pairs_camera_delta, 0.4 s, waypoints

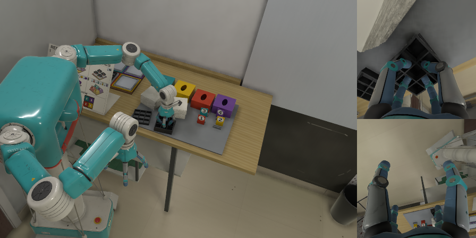R -190 171 1068, -10 71 70, -10 -71 70, 126, tips 0 -73 124, 73 0 123, 0 73 123, -72 0 123. L -73 20 1629, -9 70 70, 98 19 -5, 32, tips 0 22 124, 23 0 123, 0 -24 123, -23 0 123. Base. Camera 2023, 9 -71 -70

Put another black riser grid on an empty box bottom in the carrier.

R: position x=+0 y=+0 z=+0 grip=-1 thumb thumb_x=+0 thumb_y=+0 thumb_z=+0 index index_x=+0 index_y=+0 index_z=+0 middle middle_x=+0 middle_y=-1 middle_z=+0 ring ring_x=+0 ring_y=+0 ring_z=+0 | L: position x=+2 y=-18 z=-17 grip=-16 thumb thumb_x=+0 thumb_y=-8 thumb_z=-3 index index_x=-9 index_y=+0 index_z=-4 middle middle_x=+0 middle_y=+11 middle_z=-3 ring ring_x=+9 ring_y=+0 ring_z=-4 | base forward=+0 left=+0 turn_left=+0.0
